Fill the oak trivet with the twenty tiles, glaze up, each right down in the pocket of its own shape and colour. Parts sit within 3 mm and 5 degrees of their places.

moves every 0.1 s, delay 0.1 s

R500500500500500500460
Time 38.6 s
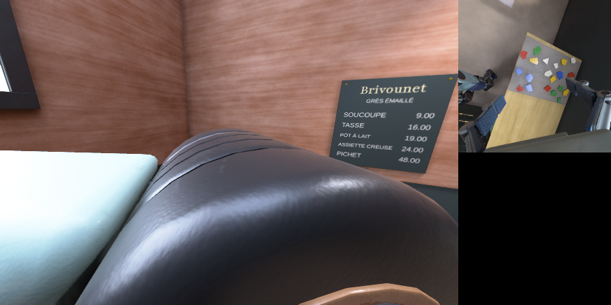C514 R396588239473596489406471481138e501511265 E474515

R498504501501499500460
R493509502502496499460
R486519503503493498460
R479529505504490497460
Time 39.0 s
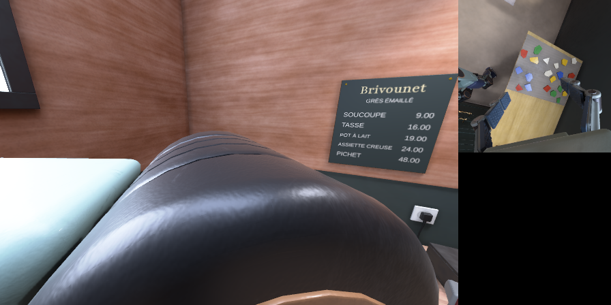C514 R394590240474596490407472477114e499511265 E474515

R474537507505487496468
R470542509505484495500
R467545510505483495500
R466546510506483495500
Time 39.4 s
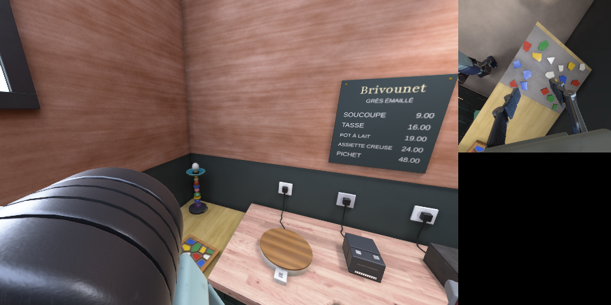C514 R382607243483598493412482456074e481517265 E474515

R468545509505483495500
R468546508504482495500
R469543509504484495500
R473538508503486496500
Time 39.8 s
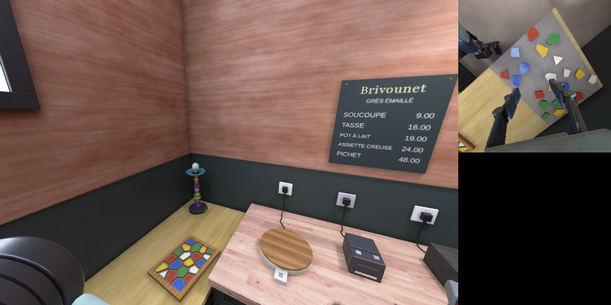C514 R368627247494600497426493433075e459531266 E474515

R478530506502488497500
R484521504502492498500
R491513502501495499500
R495507501
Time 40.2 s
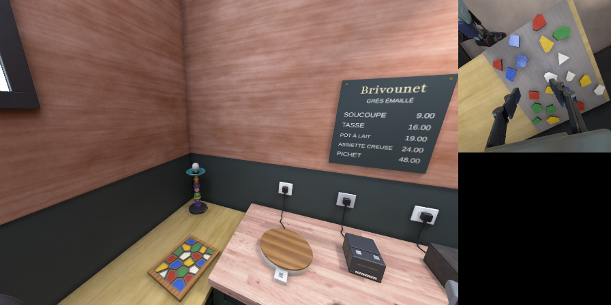C514 R360639249500600500437500422075e445546266 E474515

R498503501500499500500
R499500500
hold
hold
hold
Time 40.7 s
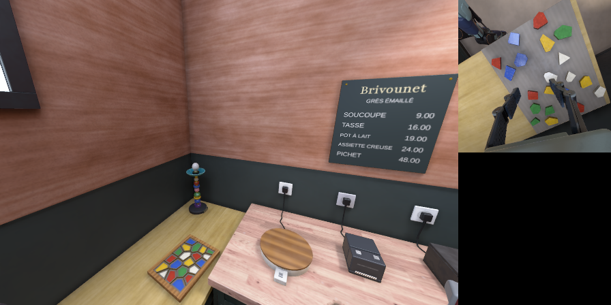C514 R359641250500600500438500421075e443549266 E474515

E505510
E518535
E536568
E551597
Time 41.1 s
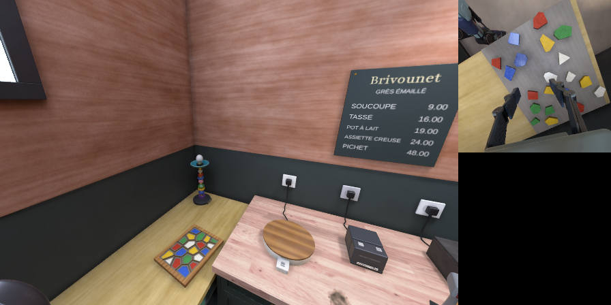C519 R360639256500600500435500424075e444547268 E476520

E559613
E558611
E548591
E530557
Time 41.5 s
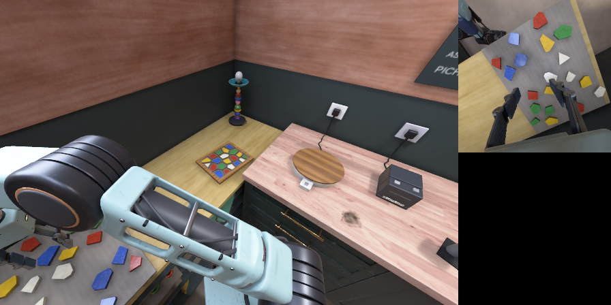C545 R371629293500600500419500442074e456537285 E490546

hold
hold
hold
hold
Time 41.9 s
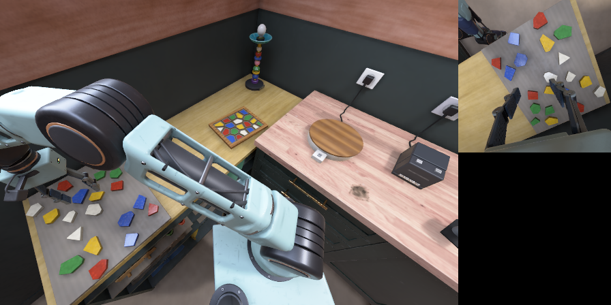C553 R376627305500600500415500448074e460535290 E494554

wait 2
R500500501
R501500501
R502500502 B500501502
R503500504500501500500 B500502503
R504500505 B500503504
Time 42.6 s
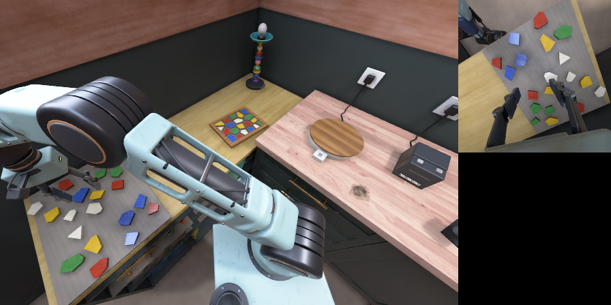C553 R376627305500600500414500448075e461535291 E494554

R506500507500501500500 B500504505
R508500508500501500500 B499505507
R509500509500502500500 B499506508
R509500510500502500500 B499507509
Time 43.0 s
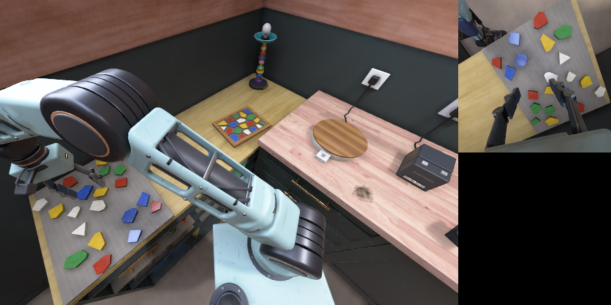C553 R379627309500600500414500450075e463533292 E494554

R511500512500502500500 B500508510
R512501513500502500500 B500508511
R513500514500502500500 B499509512
R515499514500503499500 B499509513
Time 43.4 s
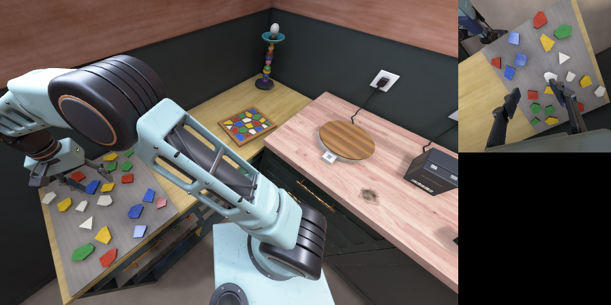C553 R384627314499600500412499452075e466530294 E494554

R517500515500503499500 B499510514
R517501517500503500500 B499511514
R518500518500503500500 B499512515
R520500518500503500500 B499513517
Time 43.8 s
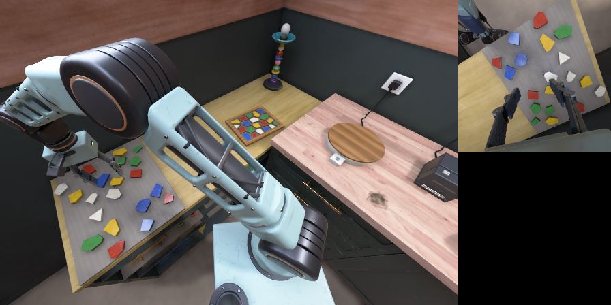C553 R391627321500600500410500457075e471526297 E494554

R522500519500504500500 B499513518
R523500519500504500500 B499514518
R523499520500504500500 B499514519
R524500520500504499500 B498514520
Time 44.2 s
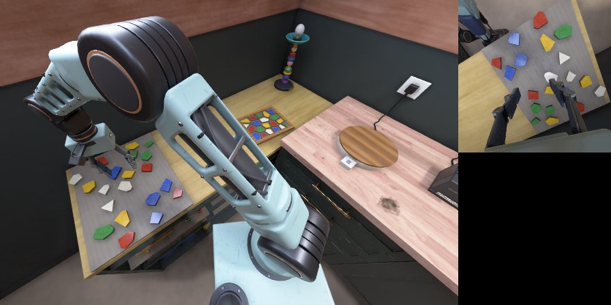C553 R401627329499600500408499462075e477522299 E494554

R525500520500504499500 B498515520
R527500520500504500500 B499516520
R528500521500504500500 B499516521
R529500521500504499500 B499516522
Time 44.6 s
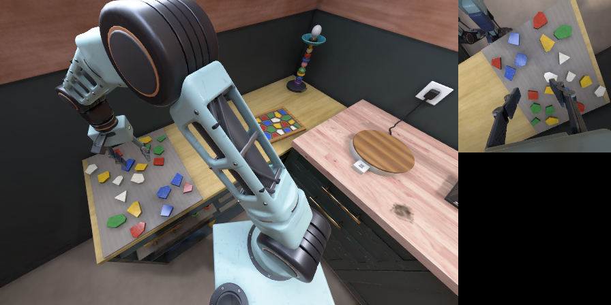C553 R413627338499600500406499467075e484518302 E494554

R529500520501505500500 B498516523
R529500520500505500500 B498517523
R531500520500504499500 B498517523
R531500520500504499500 B499517522
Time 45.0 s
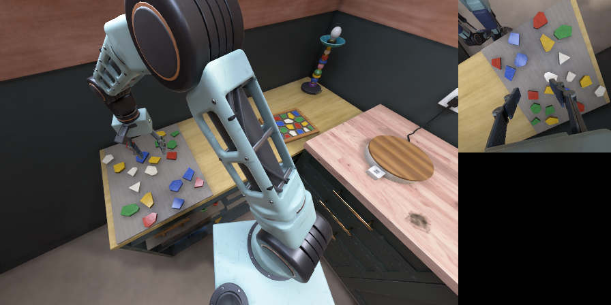C553 R425626347499600500403499474075e490515303 E494554

R533500519500505500500 B499517523
R533500519500505500500 B498518523
R533500517500504500500 B498518523
R532500517500505500500 B498517523
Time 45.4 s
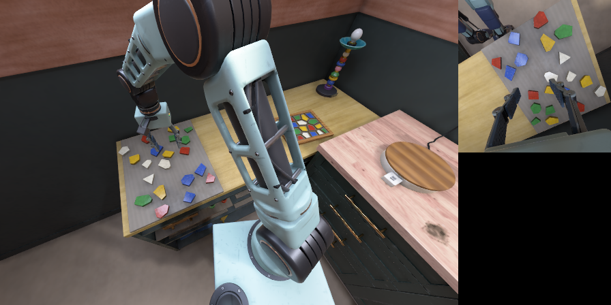C553 R440627355499600500402499480075e497512305 E494554

R534500517500505499500 B499517524
R534500516500504499500 B499517523
R532500515500504500500 B498517522
R532500514500505500500 B498516522
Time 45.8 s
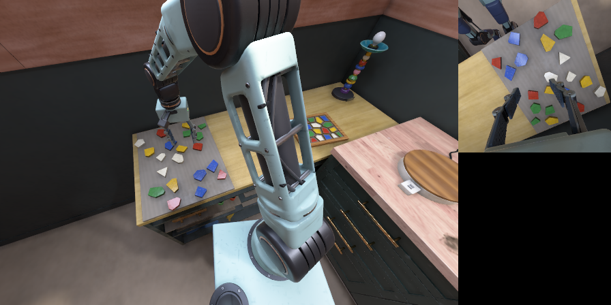C553 R455627362500600500401500487075e504510305 E494554

R532500513500505500500 B498516522
R532500513500504499500 B499516522
R532500513500504499500 B499516521
R531500511500504500500 B499515521
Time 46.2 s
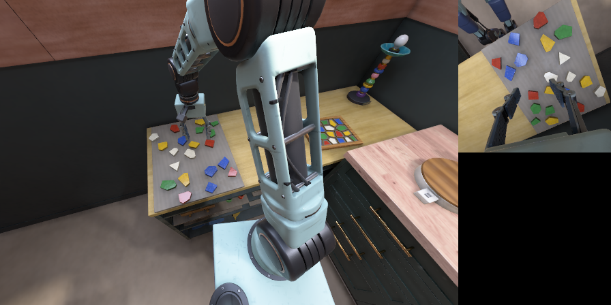C553 R468627368500600500400500494075e509508306 E494554

R532500511500504500500 B498515520
R529500510500504500500 B498515519
R529500509500504500500 B499514519
R527500508500503499500 B499513518
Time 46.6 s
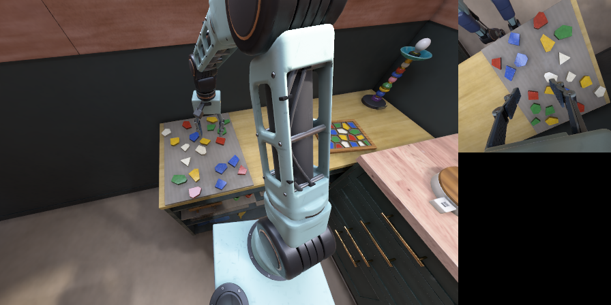C553 R482627373499600500400499500075e514507307 E494554

R527500508500503499500 B499513517
R525500507500504500500 B499512516
R523500506500503500500 B499511515
R523500505500503500500 B499511514
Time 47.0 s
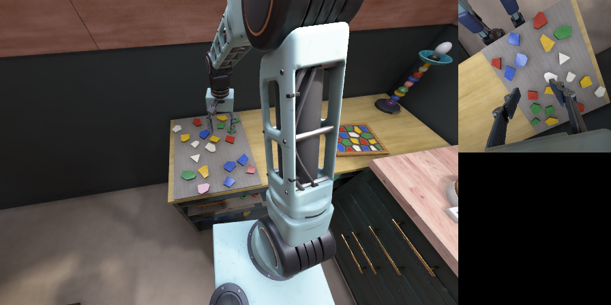C553 R493627376500600500400500505075e517507307 E494554

R522500505 B499511514
R519500505500502499500 B499509513
R518500504500503499500 B499508512
R517500503 B500508510
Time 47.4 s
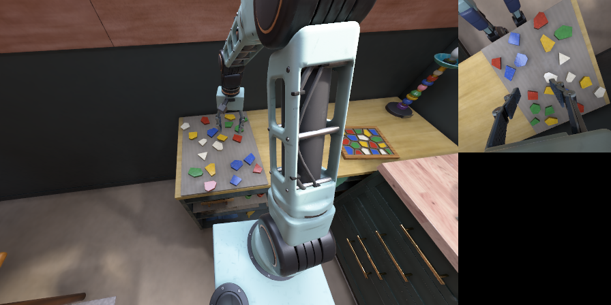C553 R502627378500600500400500509075e520507307 E494554

R514500503500502500500 B500507509
R512500503 B499506508
R512500502500501500500 B499505508
R510500501501501500500 B500505506
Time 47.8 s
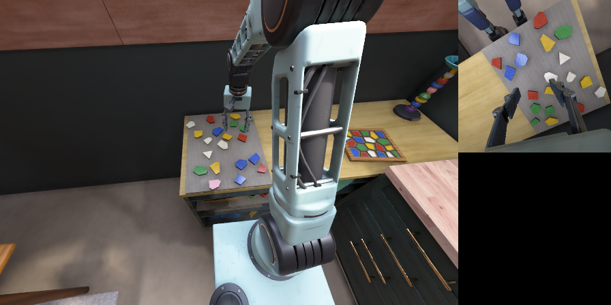C553 R508627379500600500401500511075e522507308 E494554

R507500501 B500504505
R506500501500501500500 B500503503
R504500501 B500502502
R502500501
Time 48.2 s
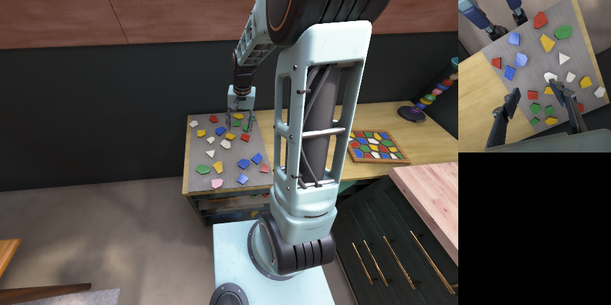C553 R511627379500600500401500513075e522506308 E494554

hold
hold
R494503505500499500490
R486507511501497500500
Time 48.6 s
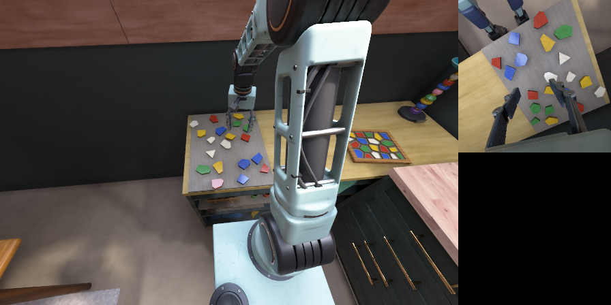C553 R511627380500600500401500513074e522506308 E494554

R476512518502495501500
R468515525502493501500
R459519532503491501500
R454522536504490501500
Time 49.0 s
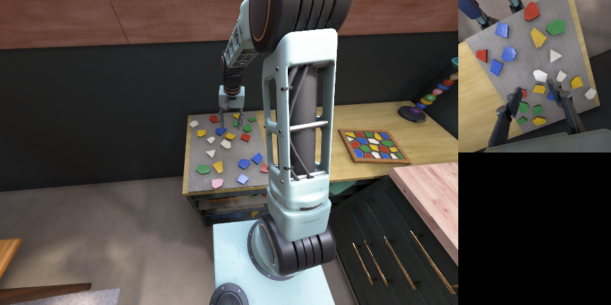C553 R500632389499600502400499504065e519511315 E494554

R452523537504489501500
R453523537504489501500
R452523538504490501500
R452522538505490500500
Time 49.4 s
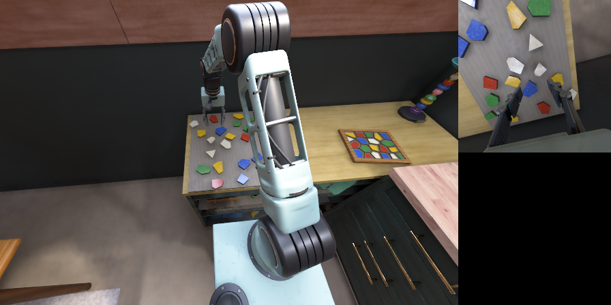C553 R480642405498600506401498488065e510525328 E494554

R452523538505489500500
R453523537505490501500
R458521534505491501500
R464518530504492501500
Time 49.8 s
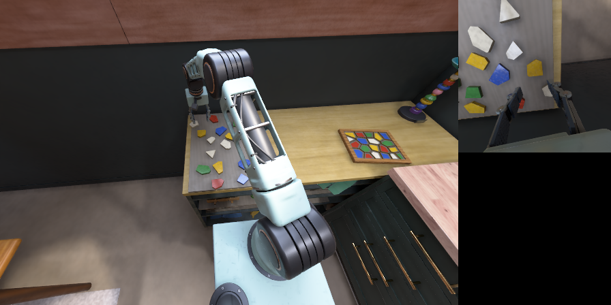C553 R459652420496599511404500473065e499545339 E494554

R471515523503493501500
R481513517503496500500
R489510510502498500500
R494508505501499501500
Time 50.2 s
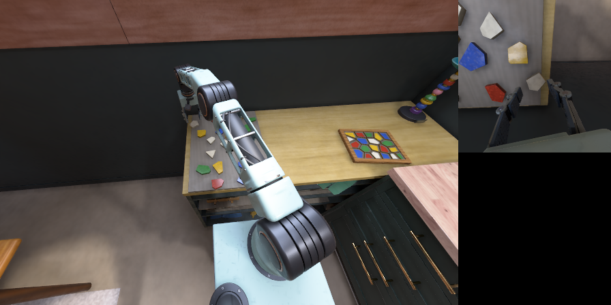C553 R448659429496599514406501465065e492566344 E494554

R498506503501499501500
R500504501
hold
hold
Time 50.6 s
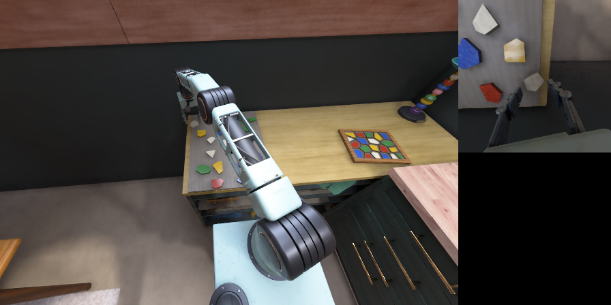C553 R447661430495599515407500464065e491570345 E494554

hold
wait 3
R500504500
R499509499
R499513499
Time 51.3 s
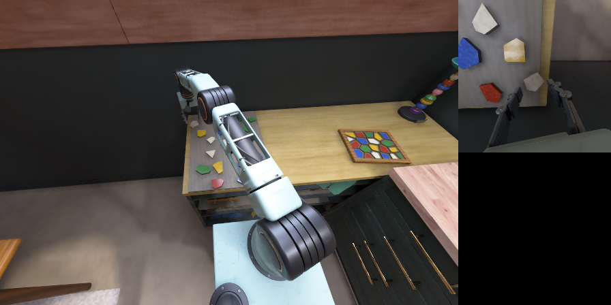C553 R447661430495599515407500464064e491570345 E494554

R500513500500501499500
R500511501
R500509500
R500505500
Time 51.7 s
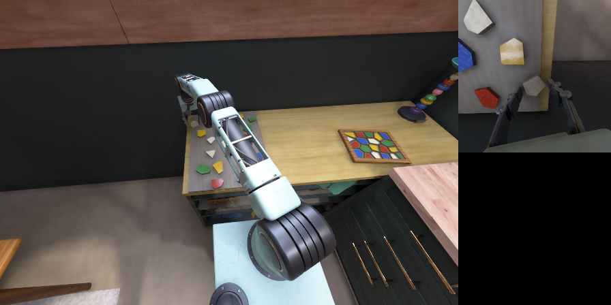C553 R447667430496599515406501465065e490575345 E494554

hold
R500500500
hold
R500500500500500500479
R500500500
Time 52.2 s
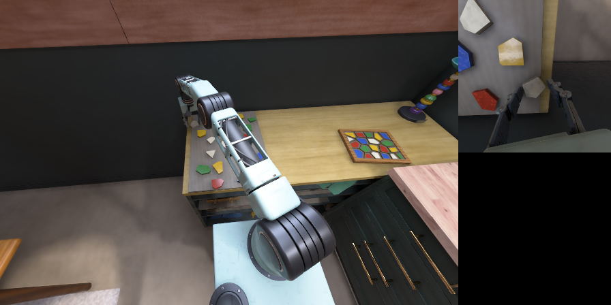C553 R447668430496599515406501465065e490575345 E494554

hold
hold
hold
hold
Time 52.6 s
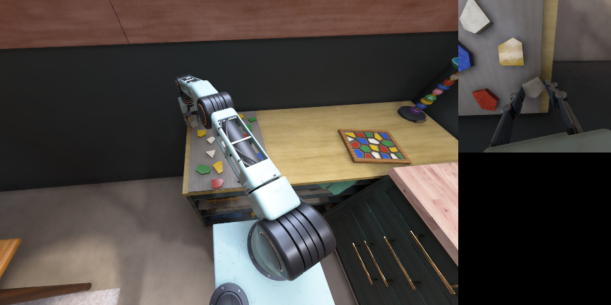C553 R447668430496599515406501465052e490575345 E494554

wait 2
R500492500
R501483500
R507478498500499500500
R516479495500498500500
